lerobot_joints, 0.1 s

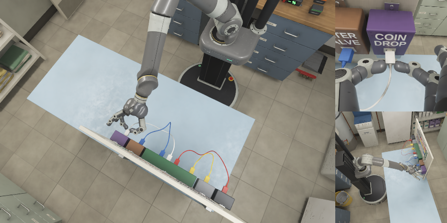R joints 51 37 38 109 18 -11 50, 756 -204 240, 78 -7 -62, -7 -100 2, 13, tips 0 -20 157, 30 94 177, 0 15 160, -30 95 176. Torso joints 789. Base. Camera 823 112 1162, -25 -19 -95, -46 88 -6
{"j1.pos": 51.0, "j2.pos": 36.8, "j3.pos": 37.5, "j4.pos": 109.1, "j5.pos": 18.2, "j6.pos": -11.2, "j7.pos": 50.4, "grip.pos": 8, "thumb_x.pos": 0.0, "thumb_y.pos": -20.5, "thumb_z.pos": 157.4, "index_x.pos": 30.3, "index_y.pos": 93.6, "index_z.pos": 176.9, "middle_x.pos": 0.0, "middle_y.pos": 15.4, "middle_z.pos": 160.1, "ring_x.pos": -30.3, "ring_y.pos": 94.6, "ring_z.pos": 176.4, "t1.pos": 789.3, "forward.pos": 0.0, "left.pos": 0.0, "turn_left.pos": 0.0}

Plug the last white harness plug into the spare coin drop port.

{"j1.pos": 48.6, "j2.pos": 37.6, "j3.pos": 35.7, "j4.pos": 107.0, "j5.pos": 19.0, "j6.pos": -10.6, "j7.pos": 49.9, "grip.pos": 0, "thumb_x.pos": 0.0, "thumb_y.pos": -12.5, "thumb_z.pos": 153.4, "index_x.pos": 30.3, "index_y.pos": 94.0, "index_z.pos": 176.5, "middle_x.pos": 0.0, "middle_y.pos": 1.4, "middle_z.pos": 153.1, "ring_x.pos": -30.3, "ring_y.pos": 94.5, "ring_z.pos": 176.5, "t1.pos": 789.2, "forward.pos": -0.1, "left.pos": 0.0, "turn_left.pos": 0.0}
